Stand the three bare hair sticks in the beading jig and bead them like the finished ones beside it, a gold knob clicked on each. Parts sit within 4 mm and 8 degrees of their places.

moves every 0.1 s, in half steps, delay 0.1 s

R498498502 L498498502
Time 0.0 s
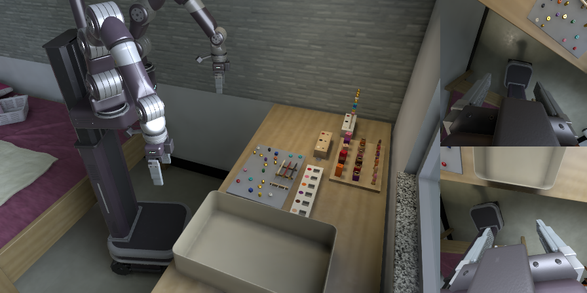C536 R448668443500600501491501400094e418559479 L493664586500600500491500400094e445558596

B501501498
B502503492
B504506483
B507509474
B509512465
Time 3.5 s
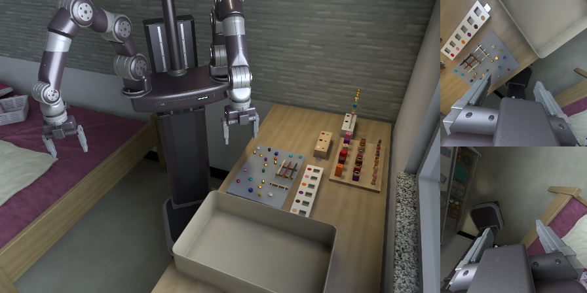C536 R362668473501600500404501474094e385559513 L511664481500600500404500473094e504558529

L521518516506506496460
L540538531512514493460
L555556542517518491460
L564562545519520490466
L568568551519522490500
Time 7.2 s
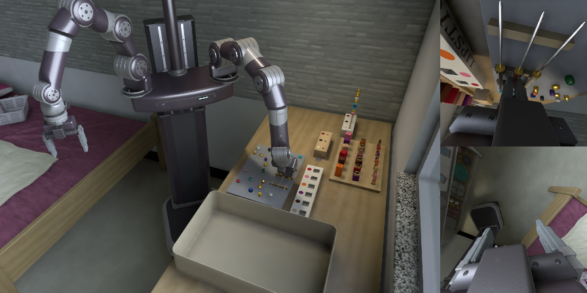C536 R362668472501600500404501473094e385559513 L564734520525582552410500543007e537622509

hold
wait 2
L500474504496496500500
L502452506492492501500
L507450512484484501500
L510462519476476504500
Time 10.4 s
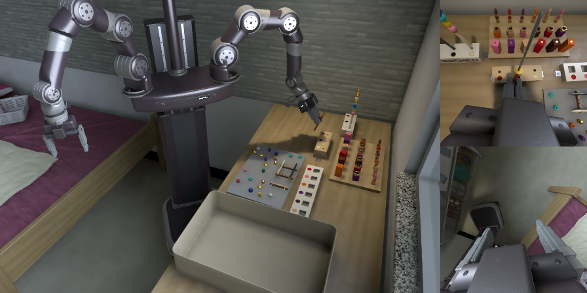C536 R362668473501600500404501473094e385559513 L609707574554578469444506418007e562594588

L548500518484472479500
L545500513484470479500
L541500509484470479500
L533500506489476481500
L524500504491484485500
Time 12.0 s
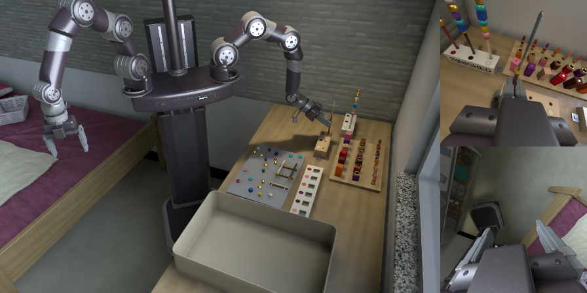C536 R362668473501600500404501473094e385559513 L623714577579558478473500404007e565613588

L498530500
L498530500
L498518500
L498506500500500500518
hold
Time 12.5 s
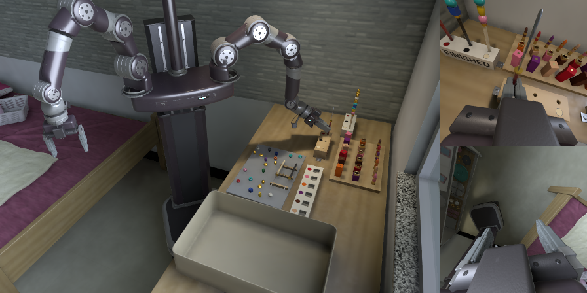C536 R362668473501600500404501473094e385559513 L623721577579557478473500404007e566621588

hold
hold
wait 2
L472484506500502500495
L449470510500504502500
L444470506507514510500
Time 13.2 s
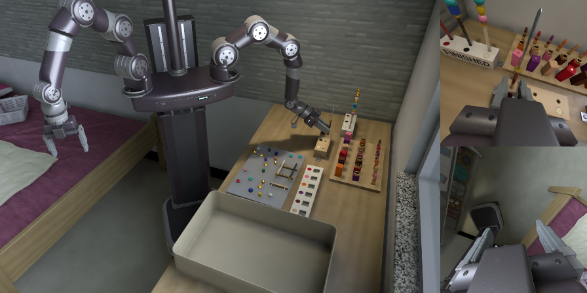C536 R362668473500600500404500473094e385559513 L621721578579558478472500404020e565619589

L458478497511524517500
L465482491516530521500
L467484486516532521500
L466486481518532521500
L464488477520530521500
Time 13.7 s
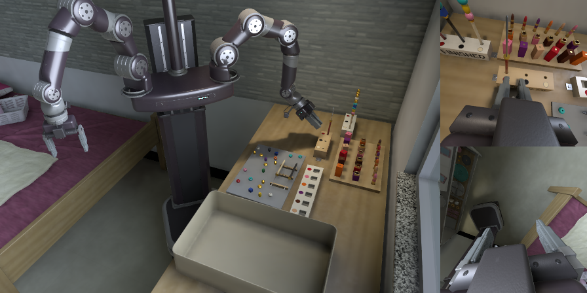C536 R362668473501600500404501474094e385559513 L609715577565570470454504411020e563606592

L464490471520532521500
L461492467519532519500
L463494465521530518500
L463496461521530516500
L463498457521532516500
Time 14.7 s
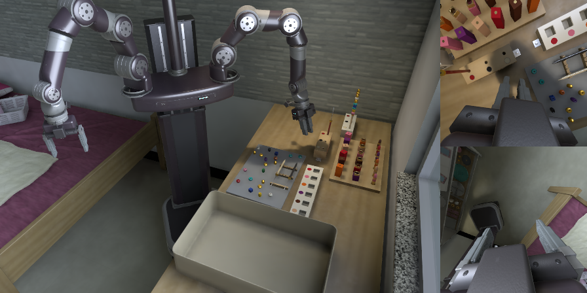C536 R362668473500600500404500473094e385559513 L591713557524595480413511452020e562591570

L466506448525530510500
L468508448527528510500
L468508448527528508500
L470508450527528508500
L472510450527530506500
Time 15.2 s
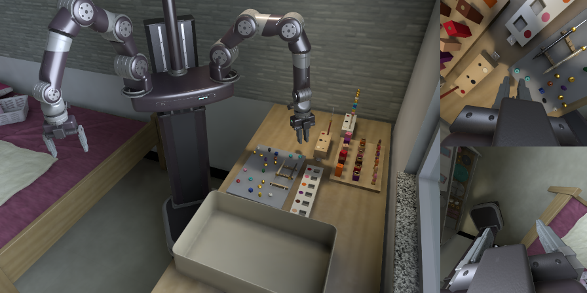C536 R362668473500600500404500473094e385559513 L583715543511599498403511479020e560590551

L472510450527528506500
L474510452528528504500
L474512454528528502500
L477514458528528500500
L479514459528528500500
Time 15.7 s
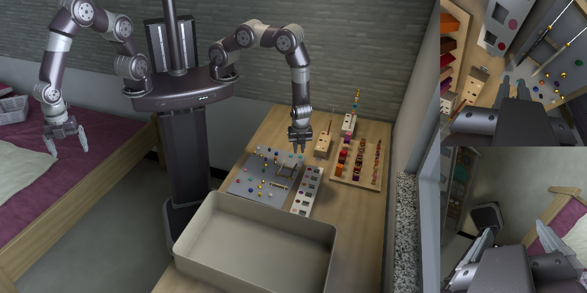C536 R362668472500600500404500473094e385559513 L577718530509597521401508507020e555595530

L481516461530528500500
L483516463530526498500
L486516469528526496500
L488514475528526496500
L493510483524522496500
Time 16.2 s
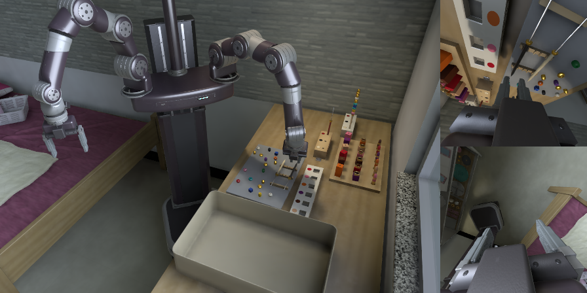C536 R362668472500600500404501474094e385559513 L572722520518589543405503532020e545606515

L493508488518516497500
L498504494
L500502498502504500500
hold
L500498502500500500500
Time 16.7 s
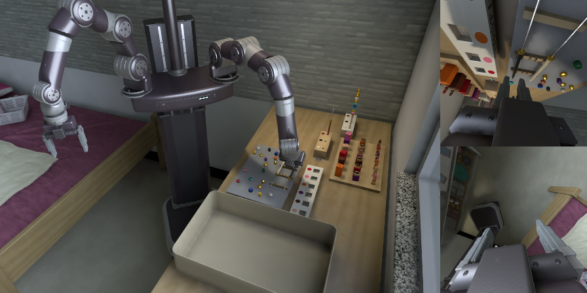C536 R362668472501600500404501474094e385559513 L571724517525582552410500544020e540613509

hold
L500502502
L498516502
L498532502
L498536502500502500500
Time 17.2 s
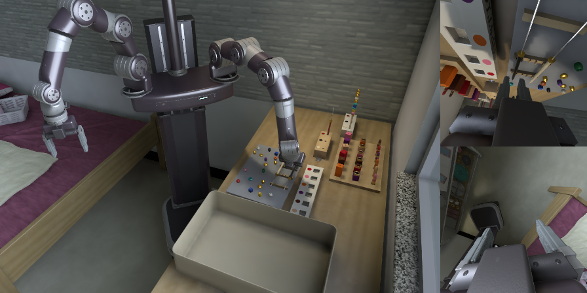C536 R362668472501600500404501474094e385559513 L570726517525582552410500543020e540615509

L498530502
L498526502
L498522502
L500514502
hold
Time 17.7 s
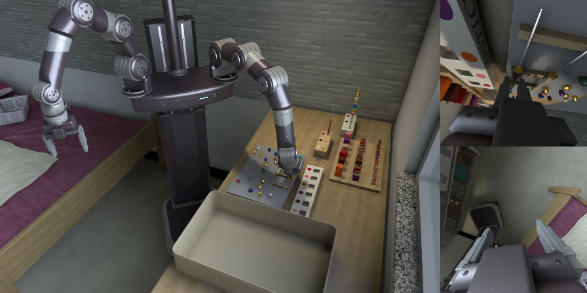C536 R362668472501600500404501474094e385559513 L570734517525582552410500544020e540623509

hold
L500498500498500500481
hold
L500498502500500500500
hold
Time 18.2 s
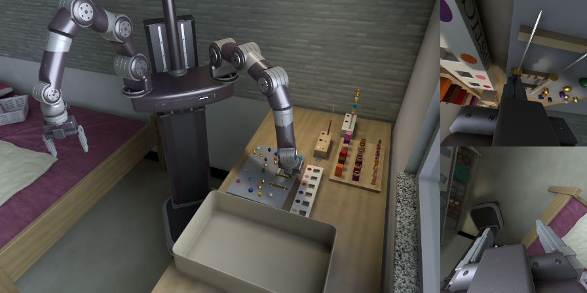C536 R362668472501600500404501473094e385559513 L570734517525582551410500544007e540623509

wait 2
L500474504496498500500
L502452506492494501500
L503450510484484503500
L505462516476478506500
L508470519470474506500
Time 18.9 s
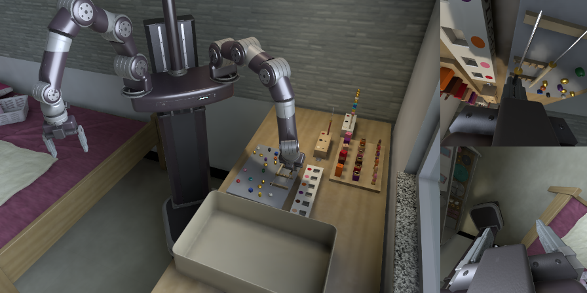C536 R362668472501600500404501473094e385559513 L571727517523585547408502540007e542614511

L510472521470474504500
L512474527470472504500
L512474529470472502500
L515476533472472500500
L517476535472474500500
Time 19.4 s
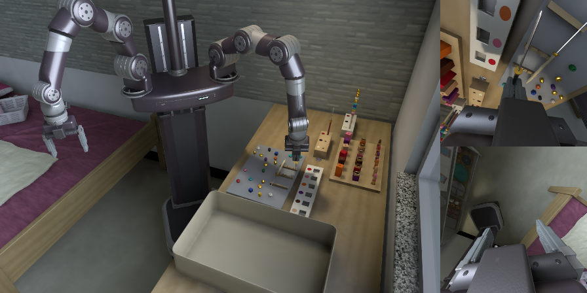C536 R362668472501600500404501473094e385559513 L573720523510596526401507515007e551599523

L519478539472472500500
L519478539472472498500
L521480541472472496500
L521482542471472494500
L523484542473472494500
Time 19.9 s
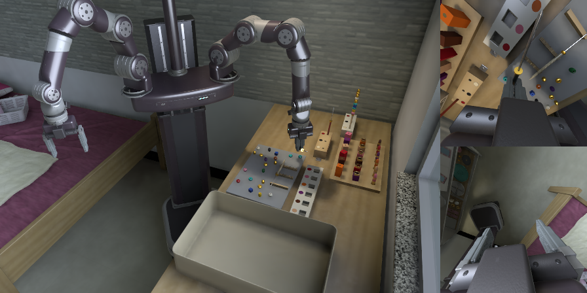C536 R362668473501600500404501473094e385559513 L578715533509600503401509489007e558590539

L527484542473470492500
L527486542475472492500
L529486542475472492500
Re500498500 L531486544475470490500e501500566
L533488542475470488500
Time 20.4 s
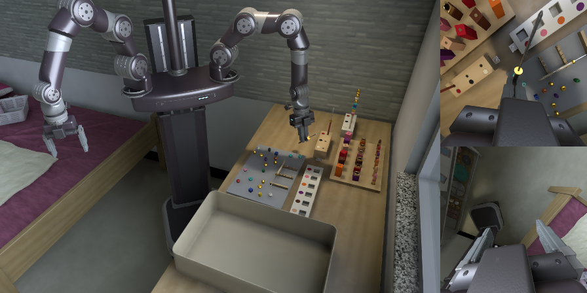C536 R362668473501600500404501473094e385559513 L585711544517597483408510462007e560588557

L533490540477472488500
L535490539477470486500
L537492537477470486500
L537494535479470486500
L539494533479470484500
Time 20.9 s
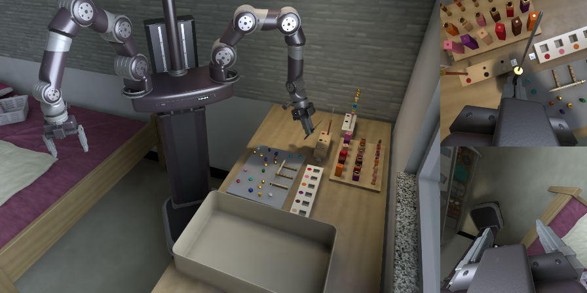C536 R362668473501600500404501473094e385559513 L594709554534589470423508437007e561590572

L538494529481470483500
L542496527481470481500
L542498523481470481500
L544500519482470479500
L543500515482470479500
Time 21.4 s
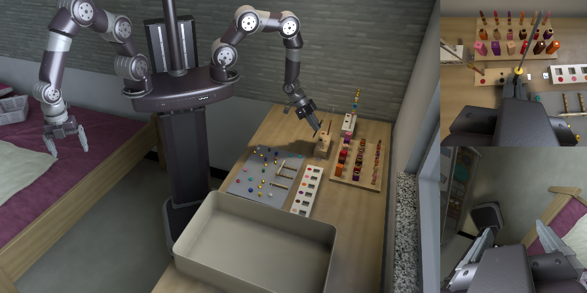C536 R362668473501600500404501473094e385559513 L605708561556576466443505418007e562596580

L541500509484470479500
L537500507486470479500
L530502504489476483500
L522500502491482487500
L510500501
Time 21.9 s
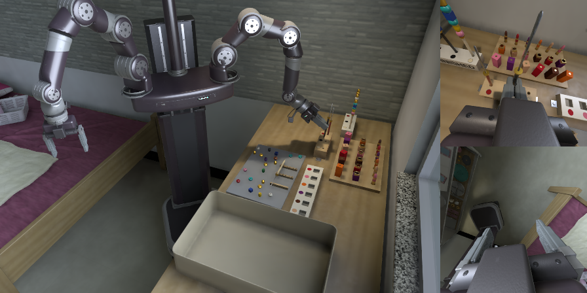C536 R362668473501600500404501473094e385559513 L615709564575560474467501406007e563606579

hold
hold
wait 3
L498498498
hold
hold
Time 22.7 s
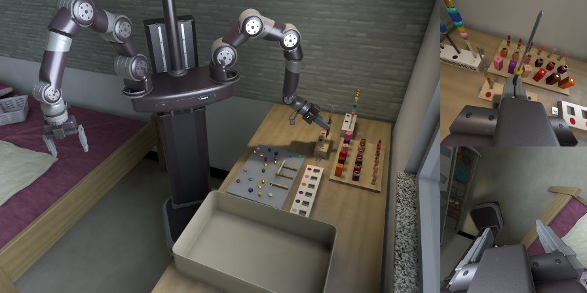C536 R362668473501600500404501473094e385559513 L617709564578558476470500405007e563607578

hold
L498516500
L498532500
L498540500
L498538500
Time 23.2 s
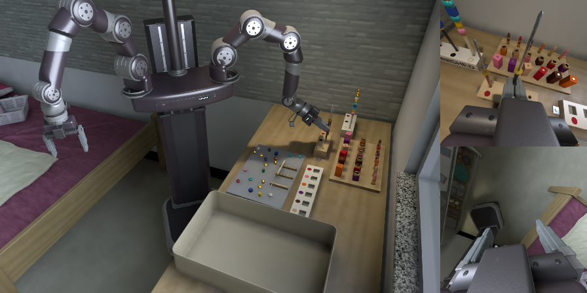C536 R362668473501600500404501473094e385559513 L616712564578558476470500405007e564611577

L498538500
L498534500
L498522502500498500500
L498508502500498500518
hold
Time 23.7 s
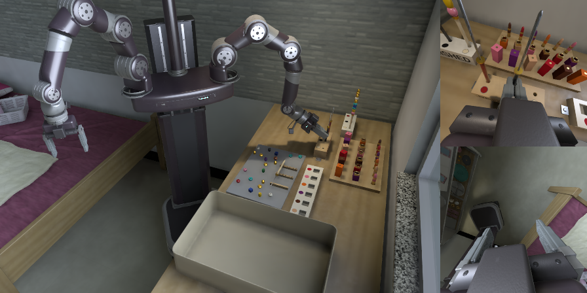C536 R362668473501600500404501473094e385559513 L616721564578558476471500404007e565620577

hold
hold
hold
hold
hold
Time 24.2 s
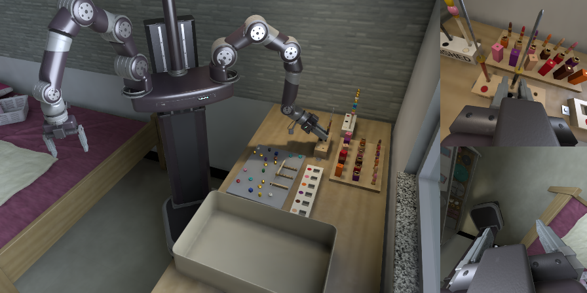C536 R362668473501600500404501473094e385559513 L616721564578558476471500404025e565620577

hold
L472484506500502500495
L449470512500504502500
L449470510503512508500
L460478501507522515500
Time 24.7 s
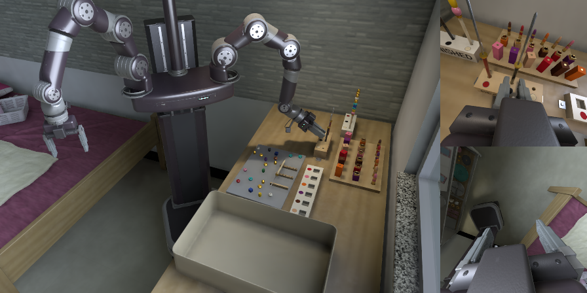C536 R363668473500600500404500473094e385559513 L611719565578558476470500405020e564616579

L465484495512530521500
L465484491512532523500
L463486489514530521500
L463488487513530519500
L462490481515532519500
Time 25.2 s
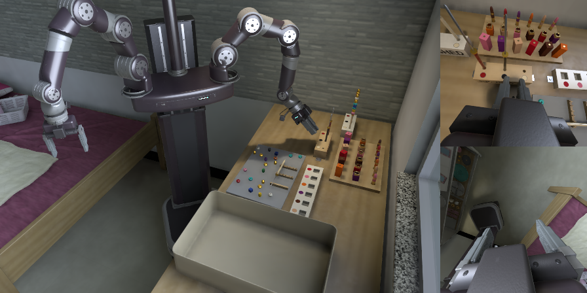C536 R362668473500600500404500474094e385559513 L602714564560572466449502414020e562604583

L462490479517532519500
L462492477517530517500
L460494475519530517500
L460496471519530515500
L460498469521530514500
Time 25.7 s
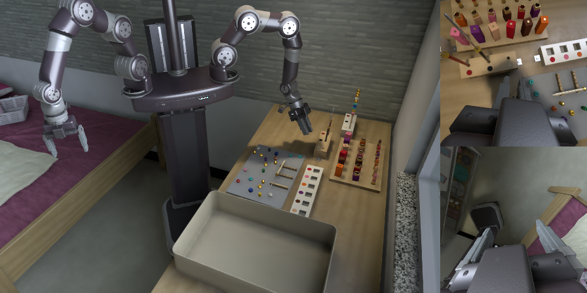C536 R362668473500600500404501473094e385559513 L592712558538586465427504432020e561595578

L462500469521530512500
L462500469523530512500
L461502467523530510500
L461504467523528510500
L461506465523528510500
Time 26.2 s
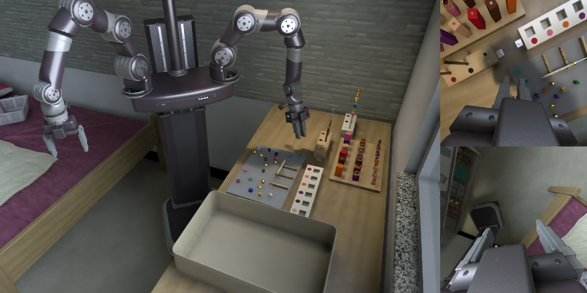C536 R362668473500600500404500473094e385559513 L582713550519595475411506455020e560590566

L463506467525528508500
L463506467525528508500
L465506467525528506500
L465510469527528506500
L467510468526528504500
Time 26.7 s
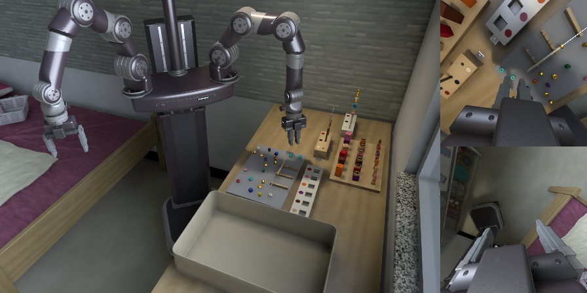C536 R362668473500600500404500473094e385559513 L573714540508600494402506480020e555589549

L469510468526526504500
L472510470526526504500
L472512474528526502500
L476512474528526500500
L478512476528526500500
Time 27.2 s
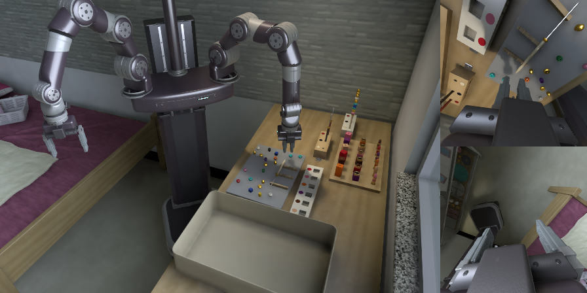C536 R362668472500600500404501473094e385559513 L565718532506598517400505506020e549594532

L478514478528526500500
L480514479528526498500
L485514481528526494500
L487514485527526492500
L489512487525524492500
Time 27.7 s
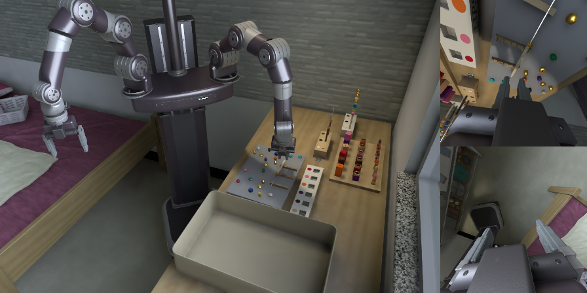C536 R362668472500600500404501474094e385559513 L560721525514591540404502529020e540603517

L491510491522520494500
L494506494514514495500
L498502496508508497500
hold
hold
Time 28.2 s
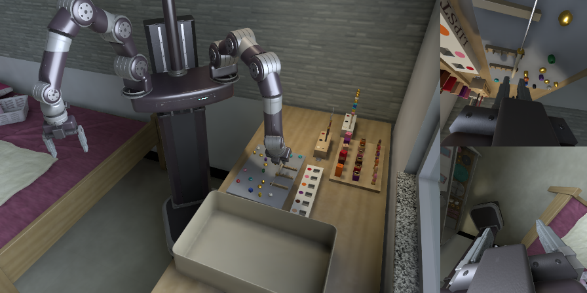C536 R362668472501600500404501473094e385559513 L558724523525582552410500544020e533610510

hold
hold
L500500502
L500500504
hold
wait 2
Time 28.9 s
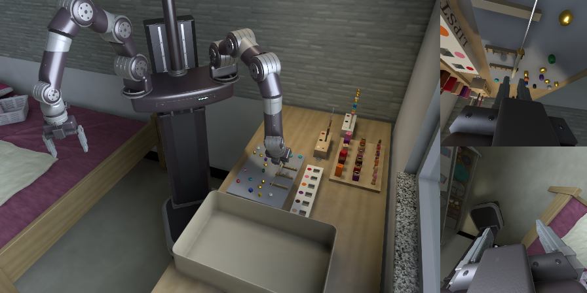C536 R362668472501600500404501474094e385559513 L558724523525582552410500544020e533611510

L500516502
L500534502
L500538502
L500532500
L500526500
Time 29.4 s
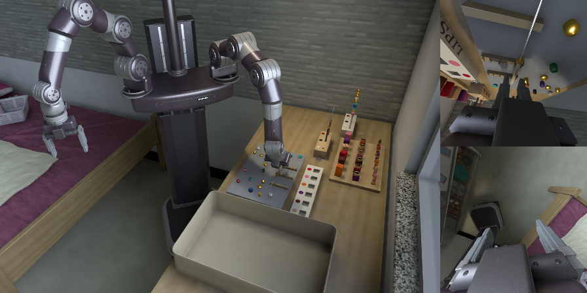C536 R362668472501600500404501473094e385559513 L558730523525582552410500544020e533616509

L498524502
L500514502
hold
hold
L500498502498500500481
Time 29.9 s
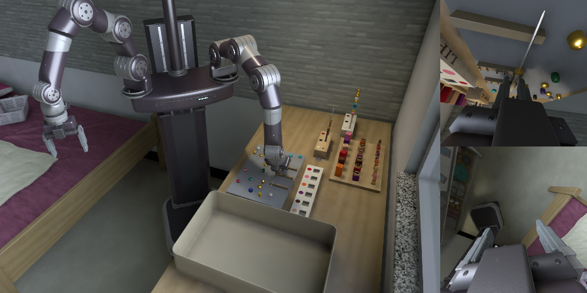C536 R362668472501600500404501474094e385559513 L558734523525582552410500544020e534621509

hold
hold
hold
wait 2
L500474502498496500500
L502452504492492503500
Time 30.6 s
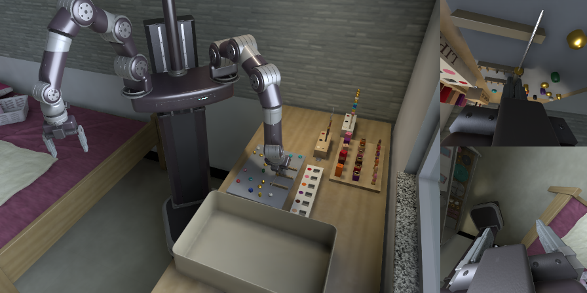C536 R362668472501600500404501473094e385559513 L558734523525582551410500544007e534620509

L504452506484484505500
L507464508477478508500
L509472509473474508500
L511474511470472506500
L513474513470472504500
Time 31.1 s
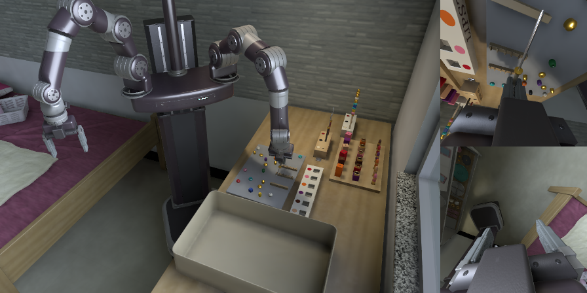C536 R362668473501600500404501474094e385559513 L559724524515590541405502530007e539606516

L515474517470472502500
L517476517470472502500
L519478519470472500500
L522478520470472498500
L522480522472472498500
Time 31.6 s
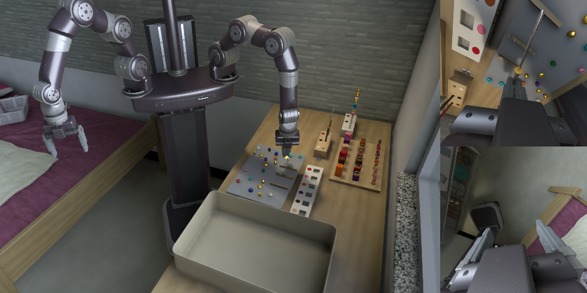C536 R362668473501600500404501474094e385559513 L563718528506598517400505504007e548594529

L526480522472472496500
L528482524472472496500
L530482524473472494500
L532482526473470494500
L534484527473470492500
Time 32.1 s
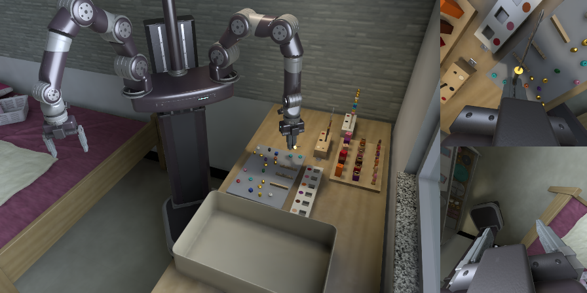C536 R362668472501600500404501473094e385559513 L570714533508599493403506478007e553589544

L534486527473470492500
L536486525475470490500
L538486525477470490500
L540488525477470488500
L540490525477468488500
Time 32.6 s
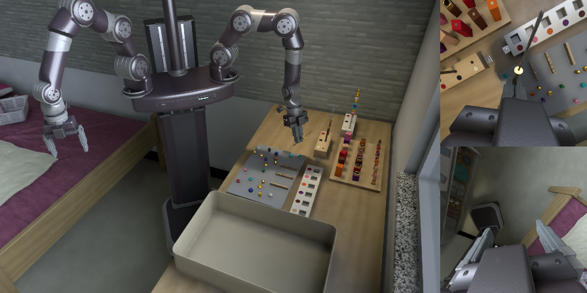C536 R362668473501600500404501474094e385559513 L579710540520595474413505451007e557587558

L542492525477468486500
Re500498500 L544492525479468484500e499518536
Re500496500 L544494523481468483500e496522530
L544494519481468483500
L543496517483470481500
